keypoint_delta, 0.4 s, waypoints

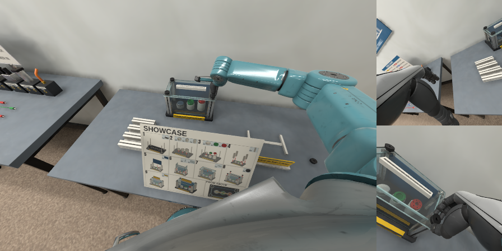R 132 425 534, -1 100 -1, 28 1 96, 19, tips 13 31 124, 24 66 125, 6 64 124. L -479 176 141, 0 100 0, 34 0 -94, 96, tips 15 12 123, 21 -106 124, 4 -106 125. Base. Head -20 52. Camera 1389, 0 79 62, 100 0 0

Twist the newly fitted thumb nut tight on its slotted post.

R499499501491500530514499475t504516496i498493498m501495499 L500500500500500501500500501 B500500500
